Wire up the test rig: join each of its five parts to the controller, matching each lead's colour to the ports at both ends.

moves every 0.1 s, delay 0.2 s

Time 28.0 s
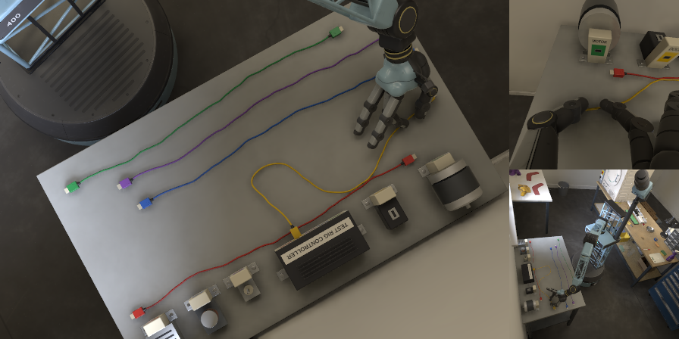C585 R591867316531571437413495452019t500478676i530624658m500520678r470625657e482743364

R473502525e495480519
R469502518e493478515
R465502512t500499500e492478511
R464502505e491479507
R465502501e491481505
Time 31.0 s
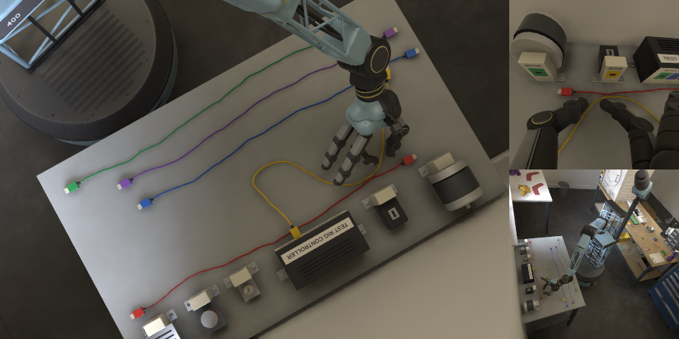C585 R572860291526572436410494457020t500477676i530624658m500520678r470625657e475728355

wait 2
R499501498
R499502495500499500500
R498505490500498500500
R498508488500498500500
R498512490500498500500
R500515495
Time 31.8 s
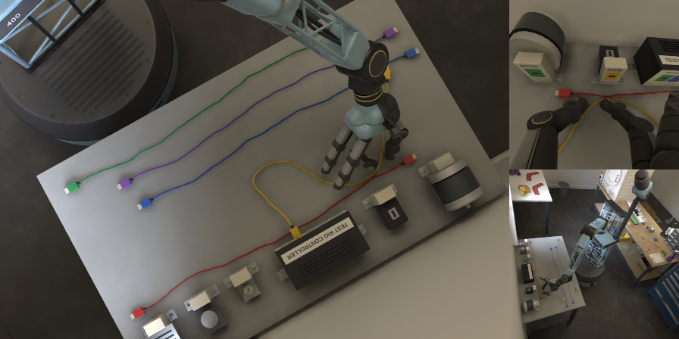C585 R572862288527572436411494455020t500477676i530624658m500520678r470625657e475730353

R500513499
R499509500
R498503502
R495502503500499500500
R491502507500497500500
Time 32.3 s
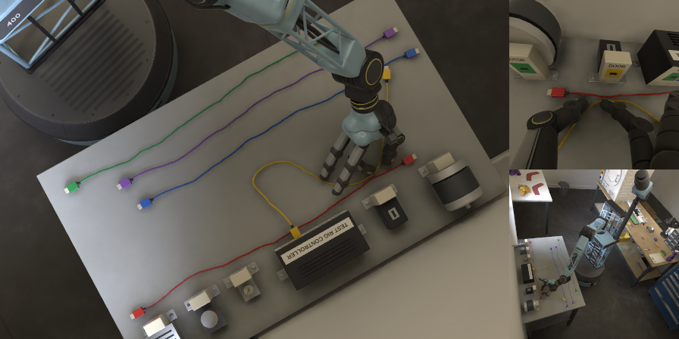C585 R572867287528572436411494454020t500477676i530624658m500520678r470625657e476733353

R485502511500496501500
R480502515500495501500
R476502516500494501500
R472503518500493501500e494480518
R469502518500492501500
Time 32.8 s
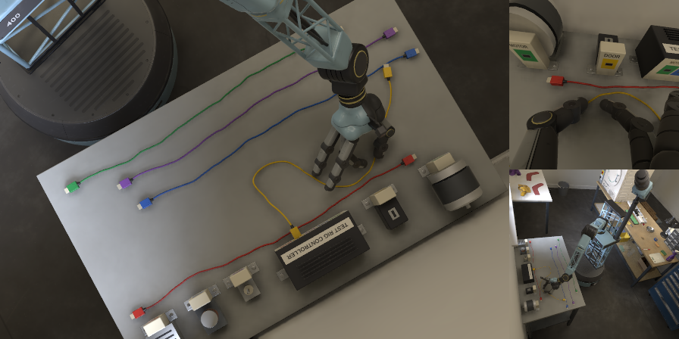C585 R565867293533571438415494448020t500477676i530624658m500520678r470625657e474726358

R468503516501492501500
R467503513501493501500
R465503509500493501500
R465503508500492501500
R466503507500493502500
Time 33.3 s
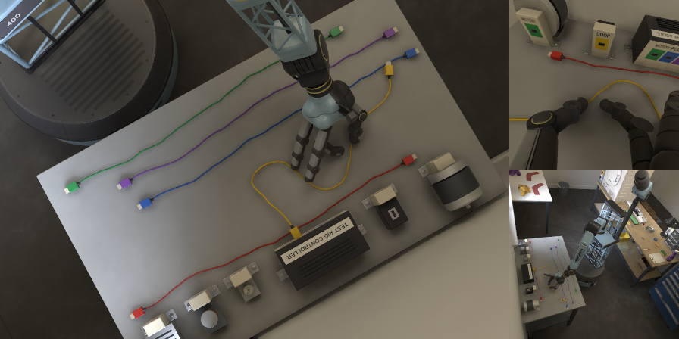C585 R551867299540571442421495439020t500477676i530624658m500520678r470625657e470718360

R467503506501493502500
R472503506501494501500
R477503503501495501500
R484503502500497501500
R490502502
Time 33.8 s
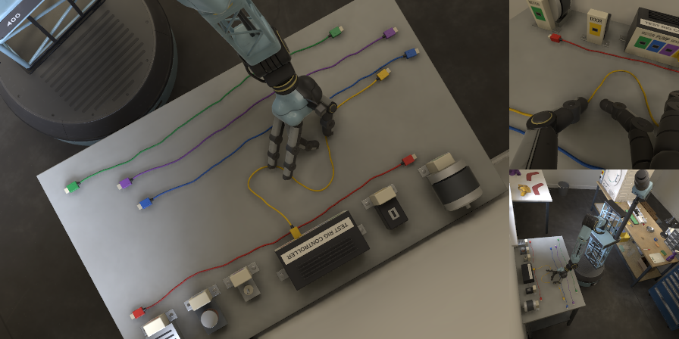C585 R536867303547571448429495429020t500477676i530624658m500520678r470625657e462710350

R494499501t500501499
R497494500
R500485500500501501500
R504477499500503501500
R512476497500505500500t500500501
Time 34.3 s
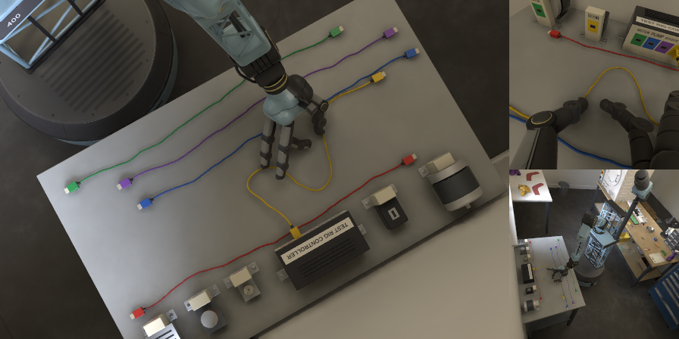C585 R533865304547572448430494429019t500478675i530624658m500520678r470625657e459707350

R522478495499506500500
R531485492499508500500
R539489491499509500500
R544494490499510499500e520520519
R545497490499511499500e517524497
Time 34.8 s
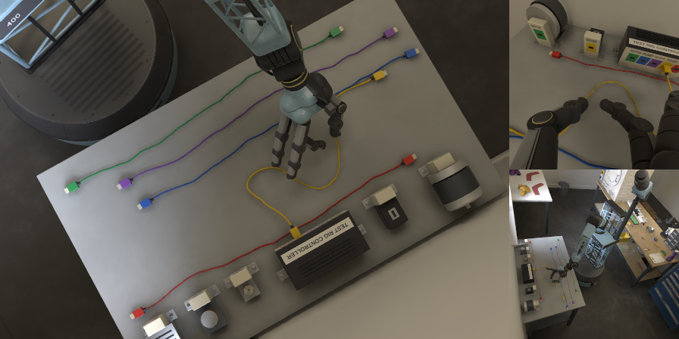C585 R545855300540571443422494437019t500478676i530624658m500520678r470625657e462706362

R544500489499511500500e513528478
R542503487500510500500e514531476
R540506489501509500500
R531508491501507500500
R521511492501505500500
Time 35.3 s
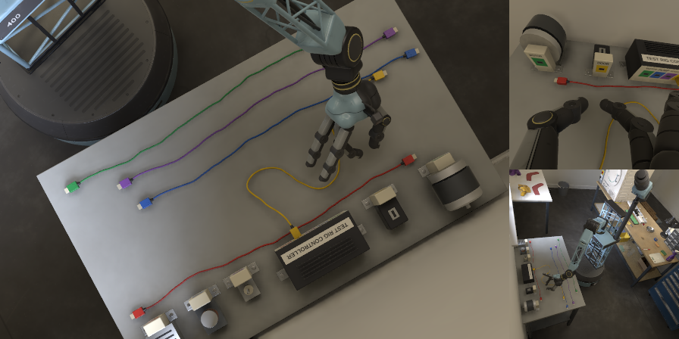C585 R566856294529571436412493452019t500478676i530624658m500520678r470625657e470720356

R511510493500503499500
R505508496500502499500
R502504498
hold
hold
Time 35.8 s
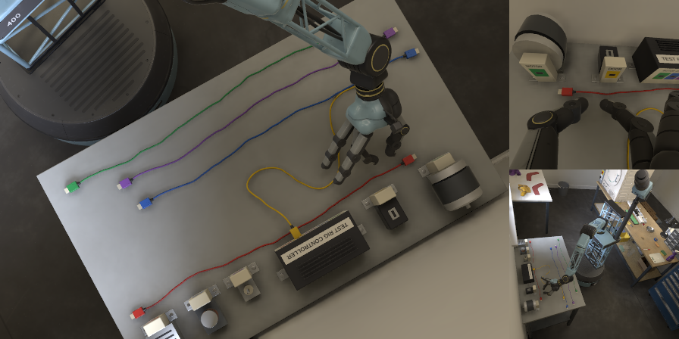C585 R572860292525572435410494458019t500478676i530624658m500520678r470625657e474728353

R499500500
hold
hold
hold
R501500498
R502500496
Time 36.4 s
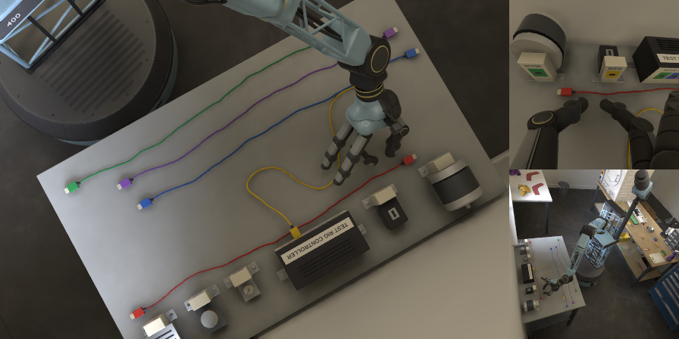C585 R572860292525572435410494458019t500478676i530624658m500520678r470625657e474729353

R504501492
R505501488
R507502482
R509503480
R509506482
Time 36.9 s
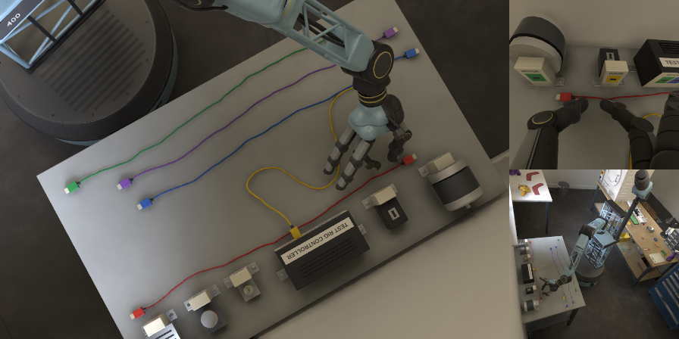C585 R575861287525572435410494458019t500478676i530624658m500520678r470625657e474731350

R507509485
R504512491
R502513496
R501510500
R500506501
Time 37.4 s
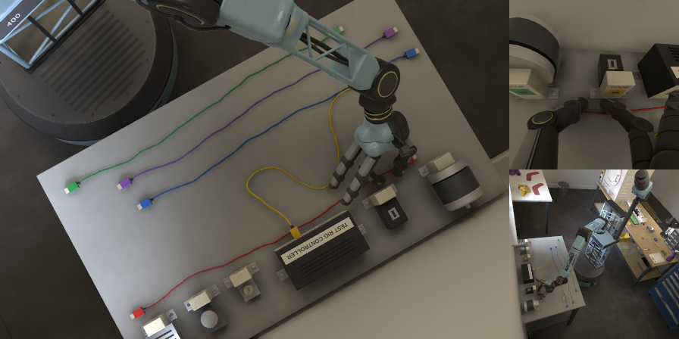C585 R578866280525572435410494458019t500478676i530624658m500520678r470625657e476739346

R498503502
R497502505
R494502510t500499500
R492501514
R488501520e500488515
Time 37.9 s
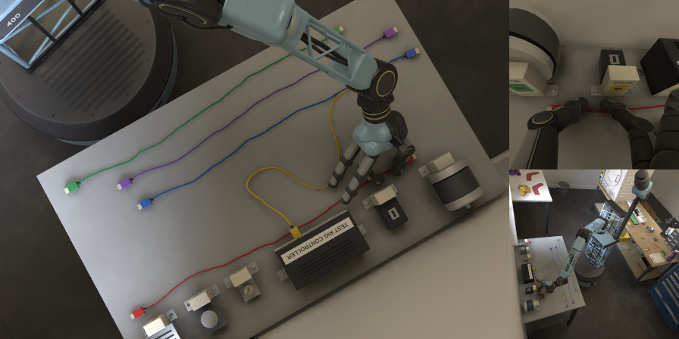C585 R577867282526572435410494458019t500478676i530624658m500520678r470625657e476739346

R486501524t500499500e501487519
R484501528
R483501528
R483501527t500499500
R485501526
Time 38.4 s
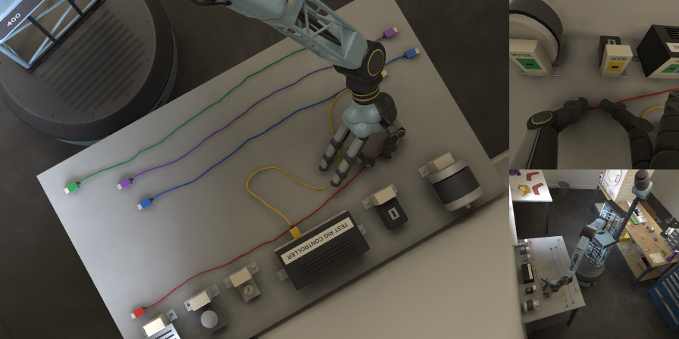C585 R570867294526571435410495457019t500478676i530624658m500520678r470625657e476731355

R488501523
R490501518
R492501512t500499500
R495501508
R498499503500499501500
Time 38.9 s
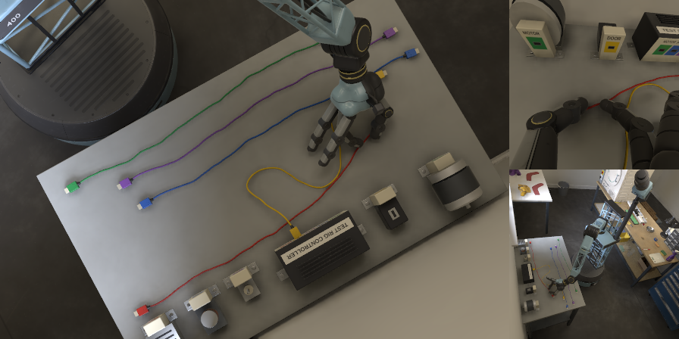C585 R564867304526571435410494458020t500477676i530624658m500520678r470625657e475727361

R499496501500497501500
R499490500500493501500
R498484499500490500500
R497482500500486500500t500500501
R497483502500483500500
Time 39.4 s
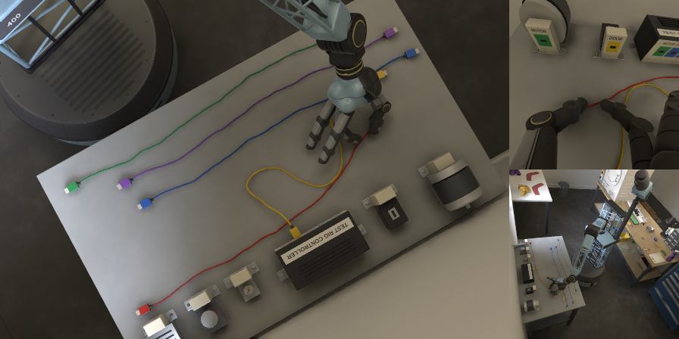C585 R564864305531572437414494450020t500477676i530624658m500520678r470625657e473722362

R496486505500481500500t500501500
R495490508501480500500e483480484
R495493509501479500500e481483472
R495496509500479500500
R496496508500479500500
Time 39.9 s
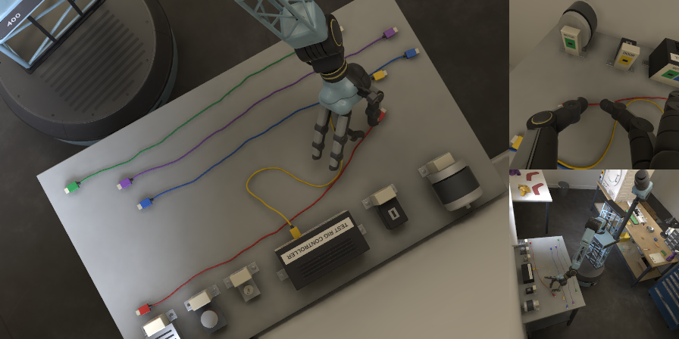C585 R562858308549572451434494425020t500477676i530624658m500520678r470625657e465711356

R497498508500479500500
R499498504501479499500
R499498503501478499500
R500498501501478499500
R501499501501479500500
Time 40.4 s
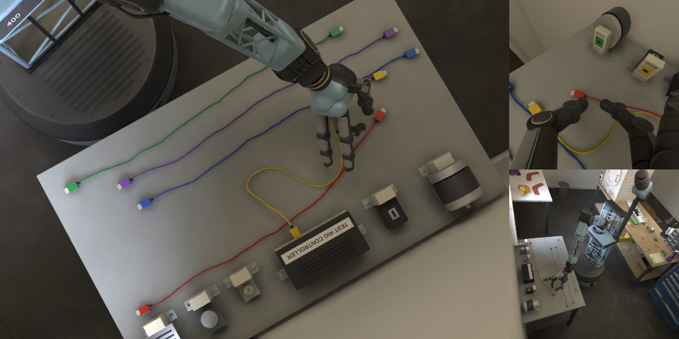C585 R562857312563572471465493407020t500477676i530624658m500520678r470625657e455709336

R502500500501479500500
R503500499501478499500
R503500497501478499500
R504499496501479499500
R505499497501479499500
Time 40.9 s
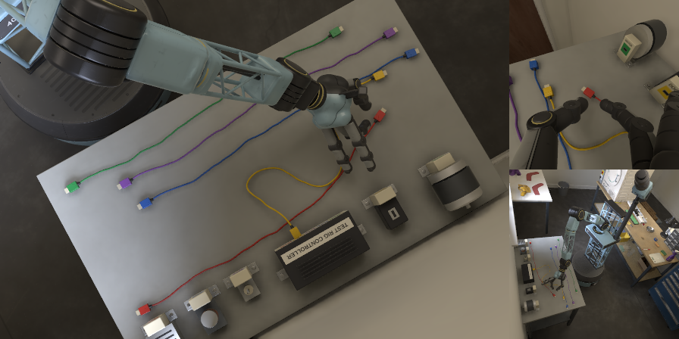C585 R562857313569572496501493400020t500477676i530623658m500520678r470625657e442716312

R505499495501479499500
R506500492501479500500
R508500492501479500500
R510500491501479499500
R510501489501479499500
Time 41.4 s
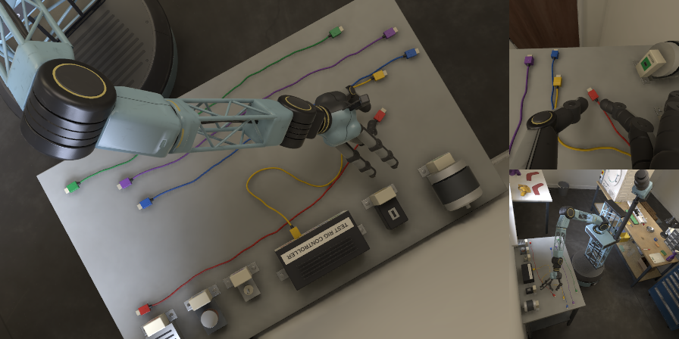C585 R565856312566573521537493407020t500477676i530623658m500520678r470625657e429733291

R511501488501479499500e495549480
R511501489501479500500e503546488
R510503490501480500500e509543494
R507504491501481500500
R505506495501484500500
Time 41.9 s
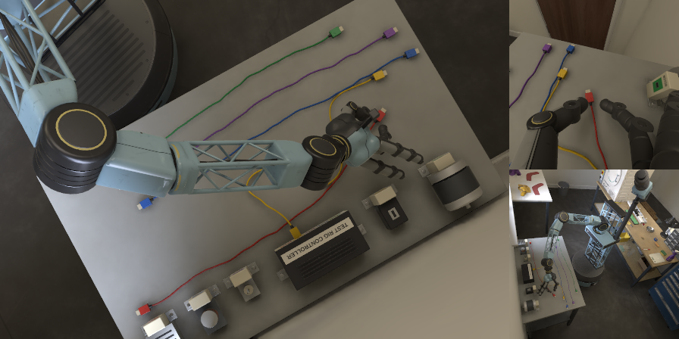C585 R569857308555572542565494424020t500477676i530623658m500520678r470625657e427752282

R503506498500488500500
R501505500500492500500
R500503500500496500500
R500501500500498500500
hold
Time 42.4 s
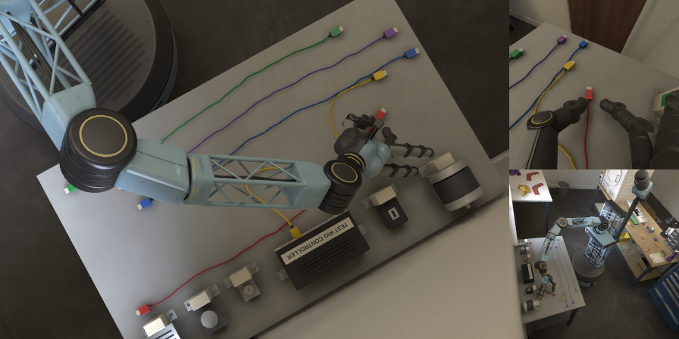C585 R571860306544572554581494441020t500477676i530623658m500520678r470625657e433767283

hold
R500500500
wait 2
R500501501
R500503502500499500500
R500505505500498500500
R501507507500498500500
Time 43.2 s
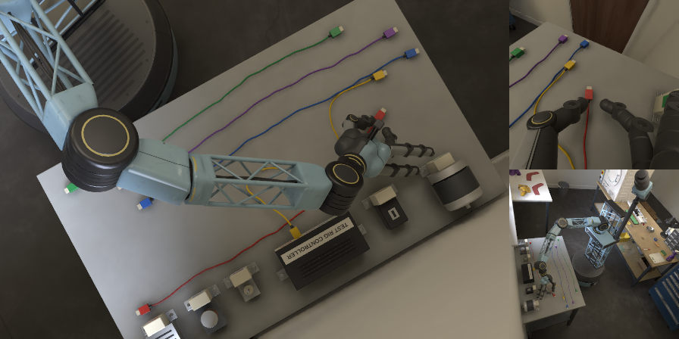C585 R571860306544572554581494442020t500477676i530623658m500520678r470625657e434767283

R501510509500497500500
R500513508
R500514505500498500500
R500511502
R500508500
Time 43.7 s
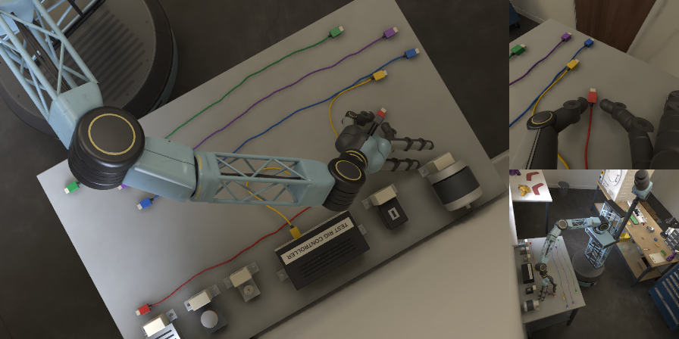C585 R571865310541572556583494445020t500477676i530623658m500520678r470625657e436771284

R500505500
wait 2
R500502499t500501501m500498500
R500501499t500504501m500494500
Rt500504500
Rt500506500m500494500
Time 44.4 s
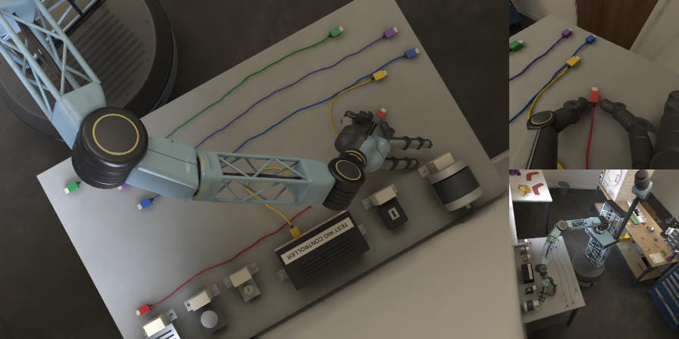C585 R571867310541572556584495446018t500478676i530623658m500519678r470625657e437772285

Rt500506500m500494500
Rt500503500m500499500
Rt500505497i500500499m500491496r500498502
Rt500507497i500499501m500489496r500496504
Ri500499501r500495504
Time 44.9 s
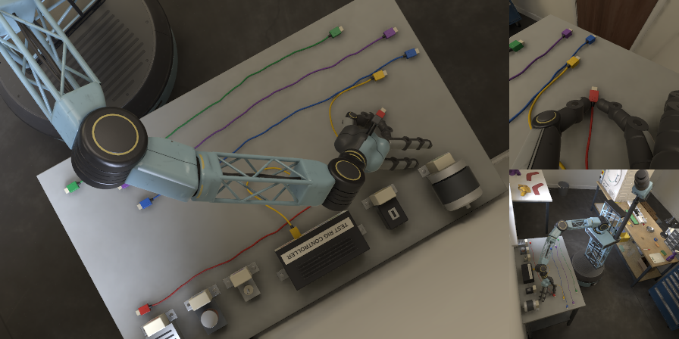C585 R571867310541572556584495446008t500482676i530623659m500514679r470624657e436772285

Rt500505499r500495504
Ri500499501m500495498r500496503
Rt500505498i500497502m500493497r500494504
Rt500506498i500496503m500492497r500493505
Rt500507498i500496503m500491496r500493505
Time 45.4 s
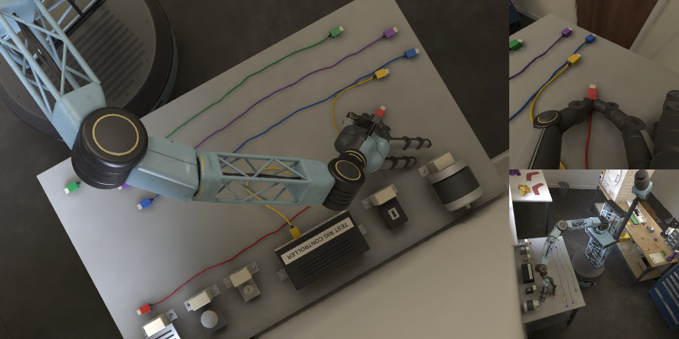C585 R571867310541572556584494446000t500487675i530620661m500507677r470617663e436772285

Rt500507497i500493505m500490495r500494504
Rt500508497i500493505m500488495r500494504
R500501501t500509496i500494504m500487494
Ri500496503m500486493
Rt500510496m500485493r500497502
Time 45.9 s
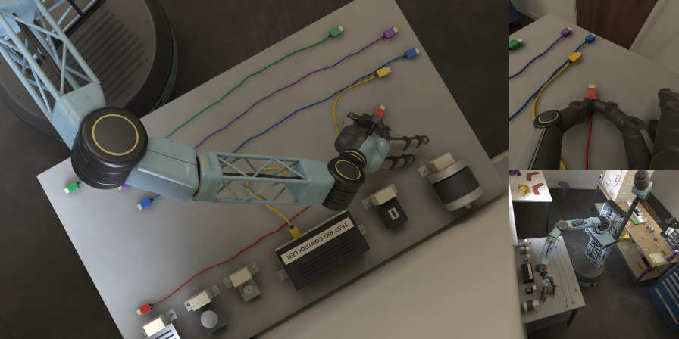C585 R571867310542572556584494446000t500487675i530611667m500507677r470611667e436772284

Rt500511495i500499501m500484492r500498501
Rt500512495i500501499m500483491
Rt500513495m500482491
R500500501t500513494m500480490
R500498501t500514494i500499500m500479489
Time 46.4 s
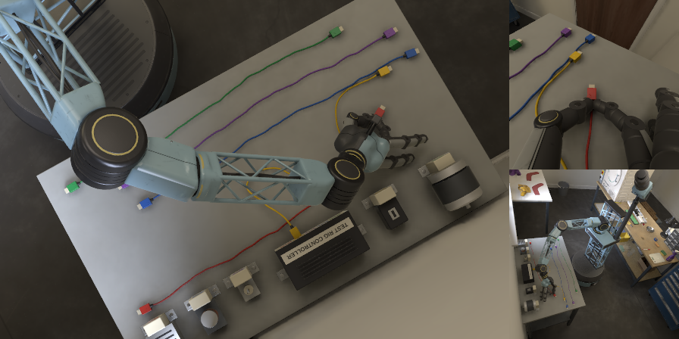C585 R571867310542572556584494446000t500487675i530609669m500507677r470611667e436772284

R500496501t500515493i500498501m500478488r500497502
R499493500500501500500t500516493m500477488
R499488500500502500500t500516492i500497502m500476487r500497502
R498481499500504500500t500515493i500493504m500477488r500494504
R495477498501505500500t500513494i500492505m500480490r500492504
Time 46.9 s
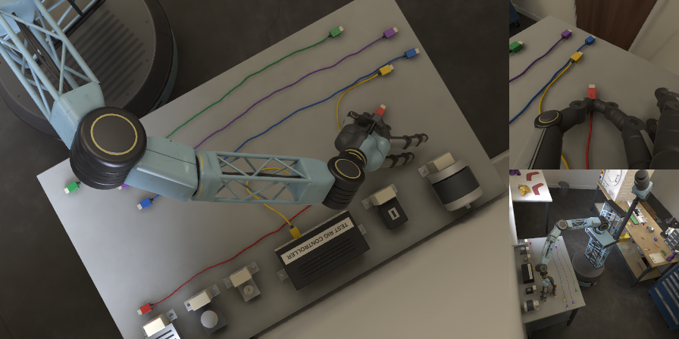C585 R571865310542572555583494445000t500488675i530608669m500507677r470608669e435770284

R486479496501508500500i500492504r500492505e476478488
R475484493501510500500i500493503r500492504e466474484
R462489489501513500500i500495502
R455493486501516500500t500515493m500478488
R453496485501518500500i500498501r500498501
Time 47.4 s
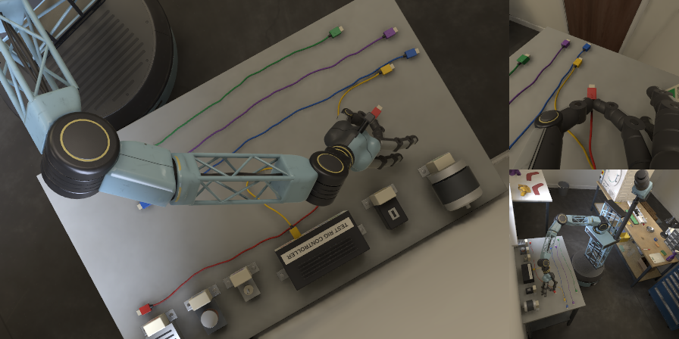C585 R562856307550572549574494432000t500488675i530597675m500507677r470597675e422757278

R456498484501519500500t500518491m500473485
R462499483501519500500t500515493i500498501m500477488r500498501
R466499483501519501500t500518491m500473485
R469499483501519501500t500521489m500469481
R471499483500520501500t500524487m500465477
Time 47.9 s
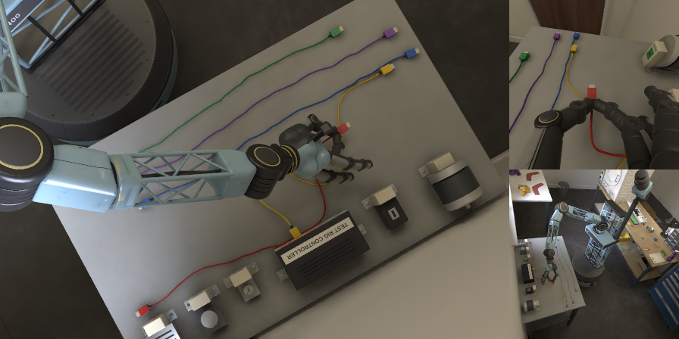C585 R543855300563571532550495414000t500488675i530595676m500507677r470595676e405742275

R473500483500520501500t500525486m500463476r500501500
R476500484500520501500t500526486i500501499m500462475r500502499
R477500484500519501500t500527485i500502499m500462474
R479500484500519501500m500461473
R480500484500520501500t500528484m500460472
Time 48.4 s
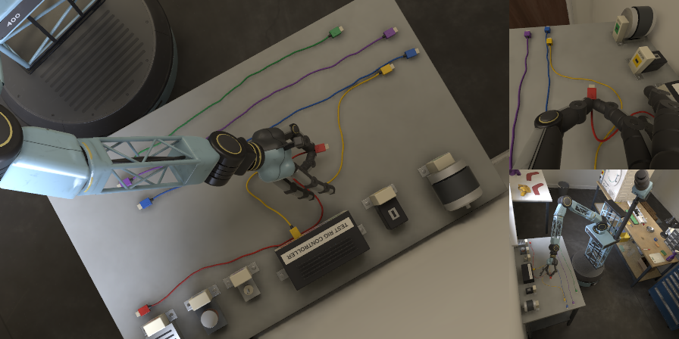C585 R528854290569572508514497401000t500488675i530595676m500507677r470596676e398723281

R482501485500520501500
R483501485500520501500t500529483m500458470
R484502486501520500500
R485502485501520500500t500530482i500499501m500457469r500499500
R486502485500520500500
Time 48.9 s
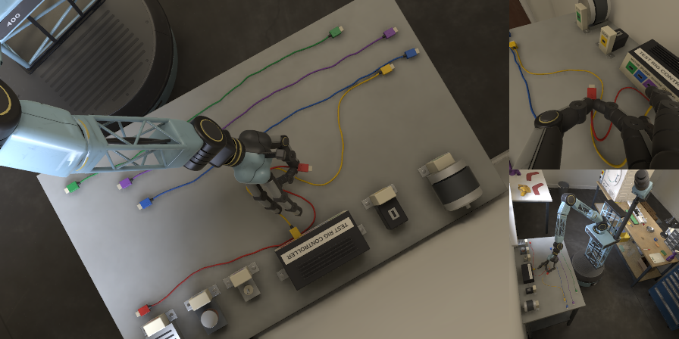C585 R519855282568572487483498401000t500488675i530596675m500507677r470596676e401714288

R488501486500520501500e523486521
R489502487500520501500e524488521
R490503486500520500500e524492518
R490503486500520500500e522495516
R491502486500520500500
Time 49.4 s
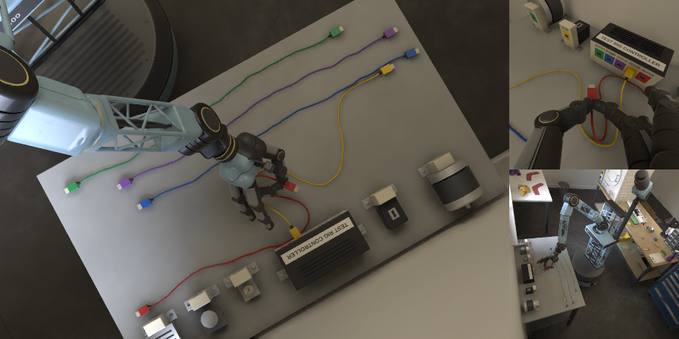C585 R511856274558572463448499415000t500488675i530595676m500507677r470595676e410707297

R492502486500520500500
R493503484500520500500
R493503484500520500500
R495503484500518500500
R498502484500515500500
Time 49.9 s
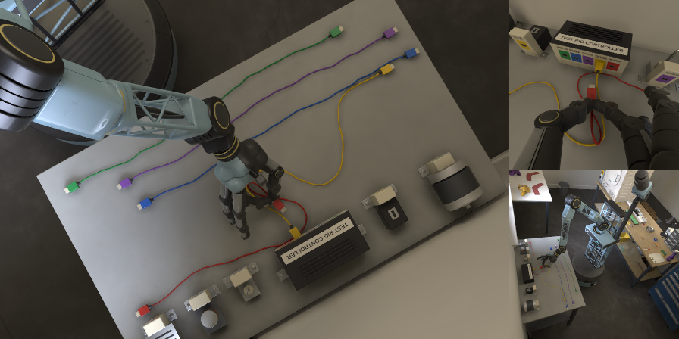C585 R507857266545572447424500435000t500488675i530595676m500507677r470595676e418706301

R502503482500510500500
R505503483500506500500
R506502487499503501500t500529484i500499500m500459471r500499501
R505500492t500524487i500497501m500465477r500497502
R503500496t500519491i500494502m500472484r500493503
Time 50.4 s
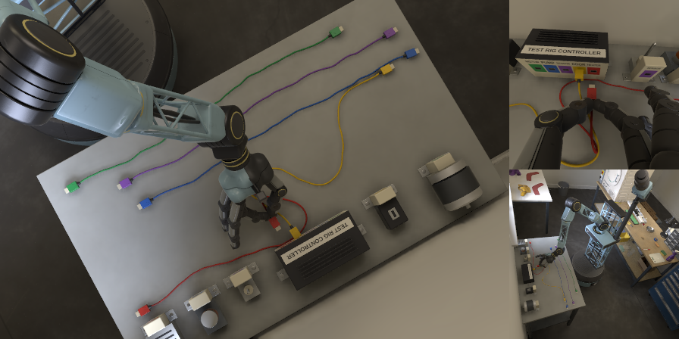C585 R507859257533572440412500452000t500488675i530595676m500507677r470595676e425709304

Rt500514494m500480490r500495502
R500500499i500499500r500499500
R500499500500500499500i500502499r500503499
Ri500504499m500479489
R500500500i500503499r500503499
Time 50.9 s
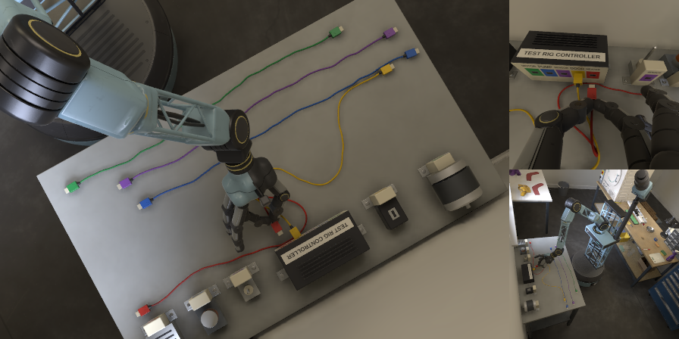C585 R508859256533572439412500452000t500488675i530591678m500507677r470591678e425709304

hold
hold
Ri500501500r500501499
hold
R501500498500501500500
R502500495
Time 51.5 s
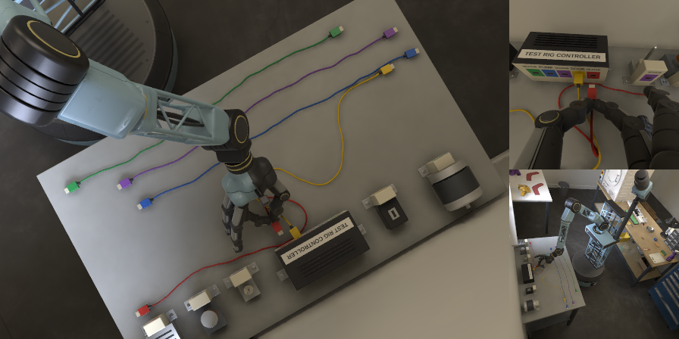C585 R508859256534572439412500452000t500488675i530594677m500507677r470594677e425709304

R504500493
R504500492500501500500
R504499493
R504499494
R503500495
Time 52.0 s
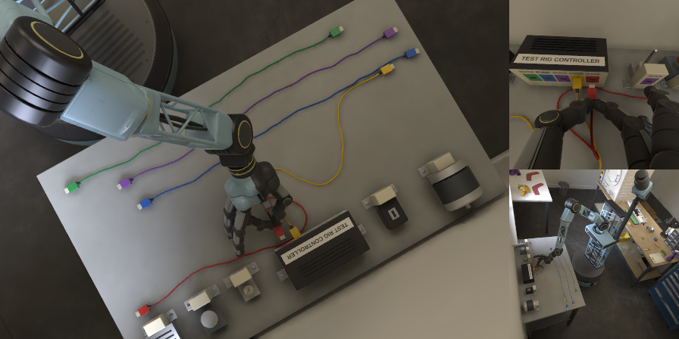C585 R509859253533572438412500453000t500488675i530594677m500507677r470594676e426710303

R502500495
R502500495
R502500496
R502501497497500499500
R501501497494500497500
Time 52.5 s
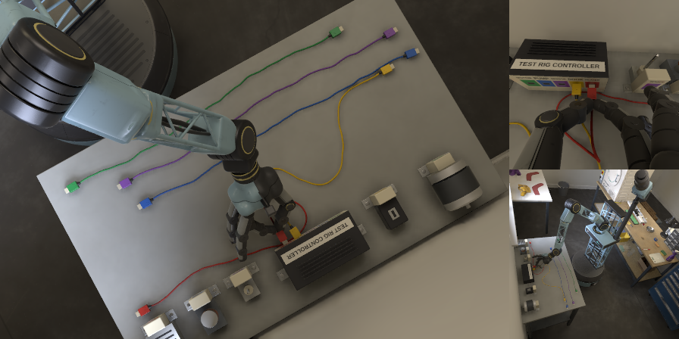C585 R511859250533572439412500453000t500488675i530594677m500507677r470594676e427711303

R501501496491500495500t500517492m500475486
R502501495490500494500t500520490m500470483
R502502495490500495500t500523488m500466479
R503502493491501495500t500526486m500462475
R505501490494501496500t500529484m500459471
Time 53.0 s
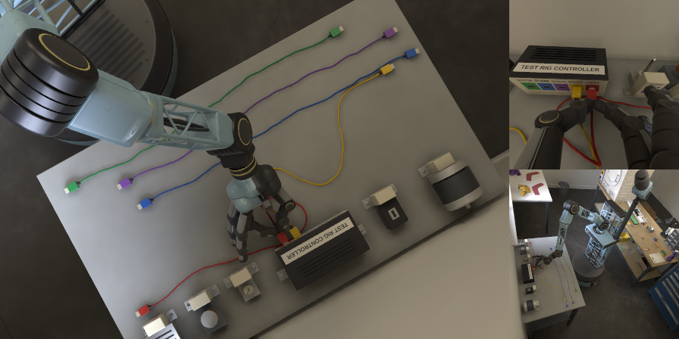C585 R511859250537561430412500453000t500488675i530594677m500507677r470594676e428716300

R506501488t500530482m500457469
R505501487498500499500
hold
R503500494
R502500498
